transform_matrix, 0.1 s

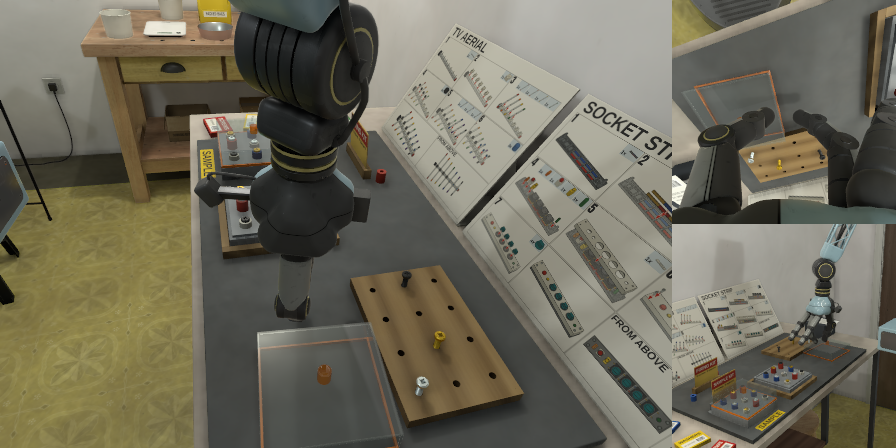R 481 110 112, 1 6 -100, 25 97 6, 24, tips 0 -25 176, 30 122 159, 0 22 178, -30 125 157. Camera 434 -233 483, 19 77 -61, 98 -18 7
matrix: -0.968 0.252 0.007 0.481 0.252 0.966 0.058 0.110 0.008 0.058 -0.998 0.112; gripper: 0.024; thumb: 0.000 -0.025 0.176; index: 0.030 0.122 0.159; middle: 0.000 0.022 0.178; ring: -0.030 0.125 0.157

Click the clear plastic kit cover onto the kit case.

matrix: -0.923 0.384 0.017 0.489 0.384 0.922 0.048 0.076 0.002 0.051 -0.999 0.111; thumb: 0.000 -0.025 0.175; index: 0.030 0.125 0.157; middle: 0.000 0.023 0.178; ring: -0.030 0.124 0.157
